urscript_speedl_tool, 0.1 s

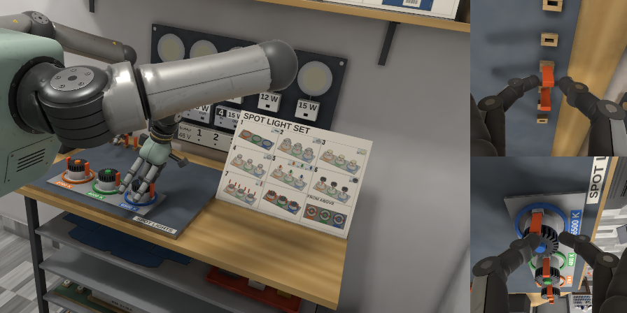R -177 528 919, -20 98 10, -36 3 -93, 20, tips 0 -19 144, 23 100 132, 0 19 146, -23 102 130. L -344 554 1303, 3 100 5, 34 -5 94, 22, tips 0 21 145, 23 -101 131, 0 -18 146, -23 -101 131. Base. Camera 626, 5 41 91, 99 -13 0

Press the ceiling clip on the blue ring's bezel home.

speedl(in_tool([0.009, 0.002, 0.036, 0.00, 0.00, 0.00]), a=5) # right
rq_move(210) # right
set_thumb([0.000, 0.000, 0.000]) # right
set_index([0.000, -0.010, 0.010]) # right
set_middle([0.000, 0.000, 0.000]) # right
set_ring([0.000, 0.000, 0.000]) # right
speedl(in_tool([0.000, 0.000, 0.000, 0.00, 0.00, 0.00]), a=5) # left
rq_move(211) # left
set_thumb([0.000, 0.000, 0.000]) # left
set_index([0.000, 0.000, 0.000]) # left
set_middle([0.000, 0.000, 0.000]) # left
set_ring([0.000, 0.000, 0.000]) # left
set_base([0.000, 0.000, 0.00])
